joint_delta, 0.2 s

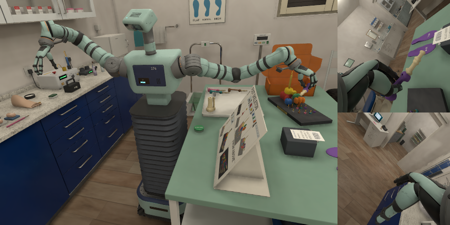R joints 48 129 -20 111 141 -77 42, 390 -400 397, 0 0 -100, 100 0 0, 81, tips 13 -10 103, 18 89 104, 3 90 105. L joints -38 51 86 86 78 -87 19, 34 825 211, -4 26 -96, -53 -82 -20, 9, tips 13 -27 104, 19 -48 105, 4 -49 105. Torso joints 248. Base. Camera 1170 451 600, -85 -28 -44, -28 96 -8

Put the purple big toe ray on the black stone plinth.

Rt500500500 L511493479481412520568491t502485495i499510496m500506497 B500500500
